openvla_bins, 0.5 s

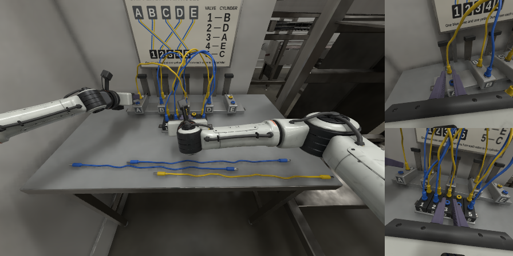R -28 -44 572, -9 -29 95, 100 -6 7, 20. L -292 -160 648, 8 -29 95, 100 7 -6, 21. Base. Head 0 43. Camera 442, 0 -73 -68

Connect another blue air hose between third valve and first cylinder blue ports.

145 161 81 64 109 86 41 118 171 74 67 142 161 41 128 128 128 128 128
